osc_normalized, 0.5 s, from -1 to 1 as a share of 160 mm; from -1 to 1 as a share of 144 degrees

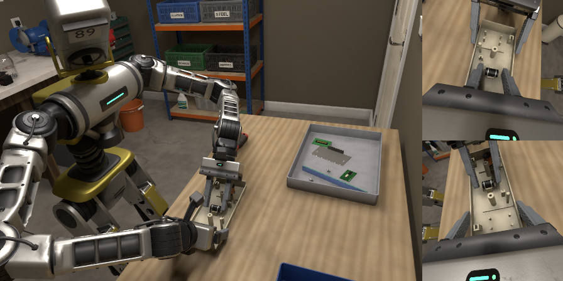R 424 -141 19, -1 77 -63, 100 2 0, 99. L 422 -65 32, 1 -68 -73, -100 -1 0, 41. Base. Camera 719 -639 622, -38 77 -51, 91 39 -10

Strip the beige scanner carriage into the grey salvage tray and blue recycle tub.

[0.000, 0.000, 0.000, 0.000, 0.000, 0.000, -0.62, -0.002, 0.000, 0.014, 0.000, 0.000, 0.000, 0.99, 0.000, 0.000, 0.000]
